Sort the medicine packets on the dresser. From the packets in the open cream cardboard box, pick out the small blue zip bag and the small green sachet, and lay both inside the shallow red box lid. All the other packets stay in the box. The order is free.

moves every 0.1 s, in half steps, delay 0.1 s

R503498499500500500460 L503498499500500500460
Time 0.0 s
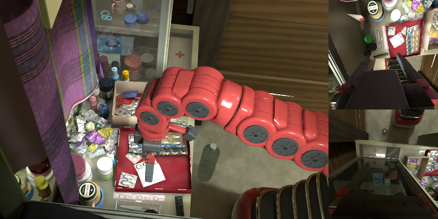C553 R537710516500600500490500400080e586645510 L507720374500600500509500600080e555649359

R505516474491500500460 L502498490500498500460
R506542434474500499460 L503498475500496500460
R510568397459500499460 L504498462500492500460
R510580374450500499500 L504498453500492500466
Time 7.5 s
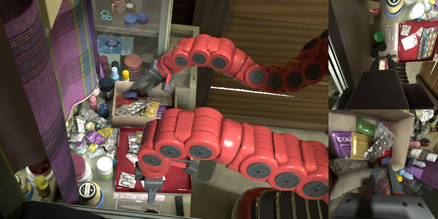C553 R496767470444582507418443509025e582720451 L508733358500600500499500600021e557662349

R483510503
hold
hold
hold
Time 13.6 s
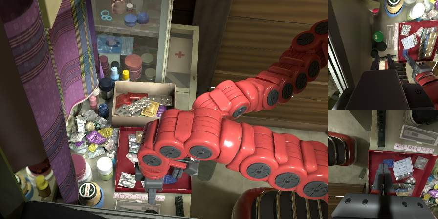C553 R529772392489599495401489501002e580704420 L509733358500600500499500600021e557662349

hold
hold
hold
hold
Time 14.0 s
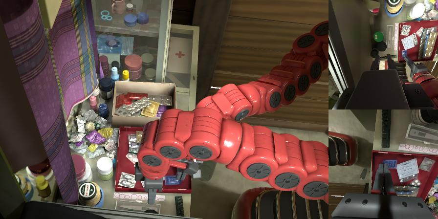C553 R531774392490599496401490501002e582706419 L508734358500600500499500600021e557662349

hold
R503498503
hold
hold
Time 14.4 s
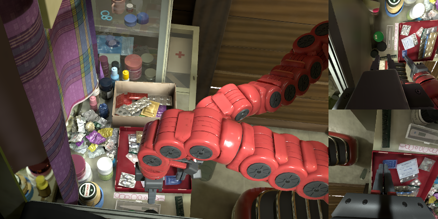C553 R531774392490599496401490501002e582706419 L509733358500600500499500600021e557662349

R503498503500500500528
hold
hold
hold
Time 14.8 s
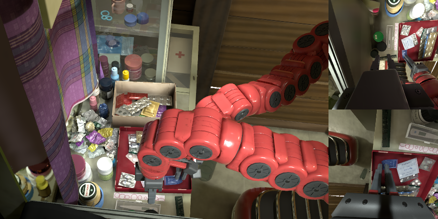C553 R531774392490599496400490501015e582706419 L508733358500600500499500600021e557662349

hold
hold
R503478503
R504446506
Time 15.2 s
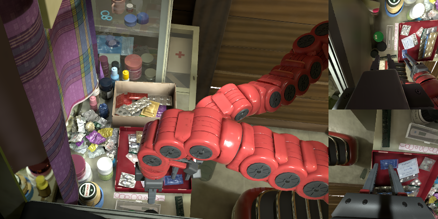C553 R531774392490599496400490501030e582706419 L508733358500600500499500600021e557662349

R495418526
R478410556501502498500
R463420589502504496500
R450436613502506496500
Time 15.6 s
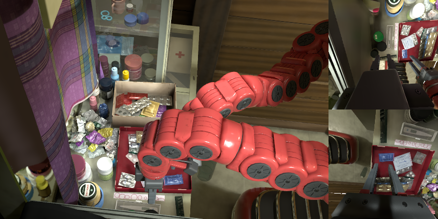C553 R529762397490599496400490501030e581701420 L509733358500600500499500600021e557662349

R443454628504506495500e434452600
R441466633504506495500e429440621
R442478634504506495500e427426634
R444490635503508495500e430424626
